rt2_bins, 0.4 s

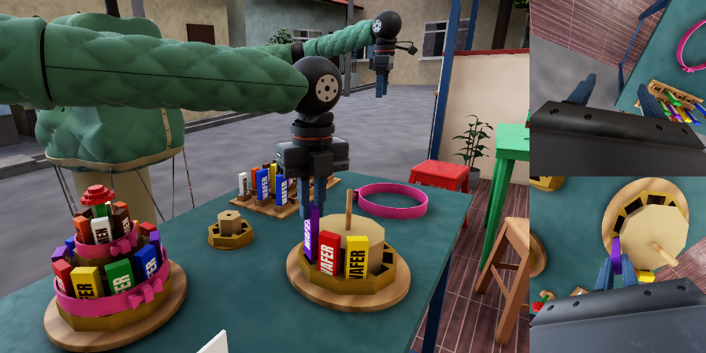R 819 -159 141, 0 0 -100, 62 78 0, 15. L 716 540 268, 0 0 -100, 12 -99 0, 74. Base. Camera 1057 -617 391, -56 76 -34, 81 58 -4

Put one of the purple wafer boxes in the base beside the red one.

0 128 128 120 128 128 128 231 128 128 128 128 128 128 83 128 128 128
